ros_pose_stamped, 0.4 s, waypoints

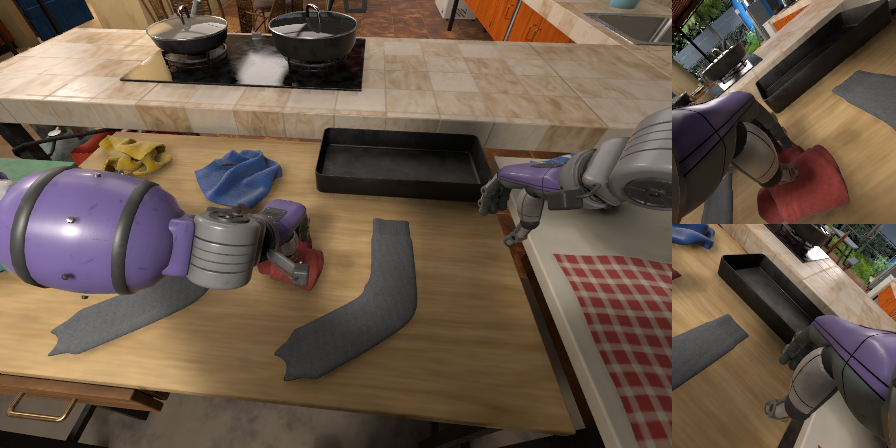R 479 -259 952, 0 0 -100, 98 19 0, 50, tips 15 15 124, 21 79 125, 4 80 125, -13 80 122. L 489 70 880, 20 -5 -98, -95 24 -20, 22, tips 15 -29 125, 21 -66 126, 4 -65 125, -13 -66 121. Base. Head 0 49. Camera 167 0 1304, 66 0 -75, 0 -100 0
right_pose: {position: {x: 0.4791, y: -0.2591, z: 0.9523}, orientation: {x: -0.637, y: -0.771, z: 0.000, w: 0.000}}
right_gripper: {position: 0.0498}
right_thumb: {thumb_x: 0.0151, thumb_y: 0.0146, thumb_z: 0.1240}
right_index: {index_x: 0.0208, index_y: 0.0790, index_z: 0.1253}
right_middle: {middle_x: 0.0039, middle_y: 0.0797, middle_z: 0.1250}
right_ring: {ring_x: -0.0126, ring_y: 0.0803, ring_z: 0.1218}
left_pose: {position: {x: 0.4894, y: 0.0703, z: 0.8798}, orientation: {x: -0.610, y: 0.786, z: -0.081, w: 0.063}}
left_gripper: {position: 0.0218}
left_thumb: {thumb_x: 0.0151, thumb_y: -0.0286, thumb_z: 0.1245}
left_index: {index_x: 0.0208, index_y: -0.0656, index_z: 0.1256}
left_middle: {middle_x: 0.0042, middle_y: -0.0653, middle_z: 0.1253}
left_ring: {ring_x: -0.0128, ring_y: -0.0658, ring_z: 0.1212}
base: {forward: 0.0000, left: 0.0000, turn_left: 0.000}
head: {pan: 0.001, tilt: 0.850}

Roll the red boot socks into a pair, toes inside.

right_pose: {position: {x: 0.4791, y: -0.2591, z: 0.9523}, orientation: {x: -0.638, y: -0.770, z: 0.000, w: -0.001}}
right_gripper: {position: 0.0496}
right_thumb: {thumb_x: 0.0153, thumb_y: 0.0142, thumb_z: 0.1239}
right_index: {index_x: 0.0208, index_y: 0.0792, index_z: 0.1253}
right_middle: {middle_x: 0.0038, middle_y: 0.0796, middle_z: 0.1249}
right_ring: {ring_x: -0.0127, ring_y: 0.0808, ring_z: 0.1217}
left_pose: {position: {x: 0.4846, y: 0.0702, z: 0.8799}, orientation: {x: -0.605, y: 0.786, z: -0.098, w: 0.077}}
left_thumb: {thumb_x: 0.0152, thumb_y: -0.0287, thumb_z: 0.1247}
left_index: {index_x: 0.0208, index_y: -0.0662, index_z: 0.1256}
head: {pan: 0.002, tilt: 0.849}
